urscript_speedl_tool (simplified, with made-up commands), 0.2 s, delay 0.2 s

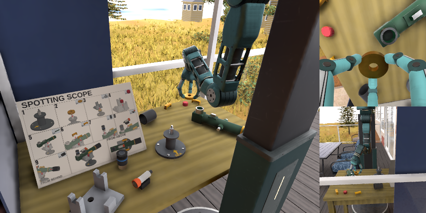R 174 444 1009, 4 100 2, -22 3 -97, 49, tips 0 -32 152, 29 17 152, -29 17 152. Base. Camera 589, 2 46 89, 100 -4 0

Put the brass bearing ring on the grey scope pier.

speedl(in_tool([-0.060, 0.219, -0.026, -0.03, -0.04, -0.34]), a=5)
rq_move(196)
set_thumb([0.000, 0.000, 0.000])
set_index([0.000, 0.000, 0.000])
set_middle([0.000, 0.000, 0.000])
set_base([0.000, 0.000, 0.00])
